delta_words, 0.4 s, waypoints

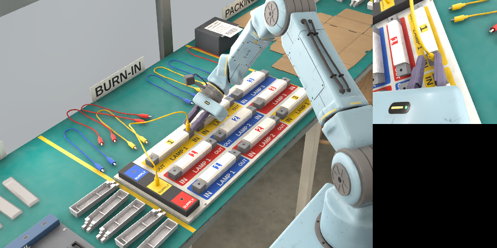R -27 899 1181, -65 53 -54, -64 1 77, 20. Base. Camera 1750, -2 61 79, 100 4 0

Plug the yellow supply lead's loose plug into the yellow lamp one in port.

R right 10 up 45 away 21 tipaway 1 cw 3 tipright 2 B500500500
